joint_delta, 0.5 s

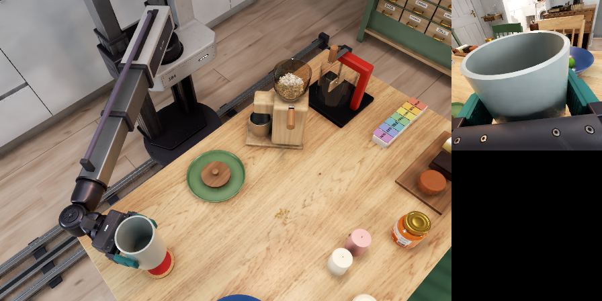R joints 50 170 188 89 -80 90, 699 -487 175, 87 50 -2, 50 -87 0, 90. Torso joints 459. Camera 1071 -463 954, -46 31 -83, 65 75 -8

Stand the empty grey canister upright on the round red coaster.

R500500500500500500490 T443
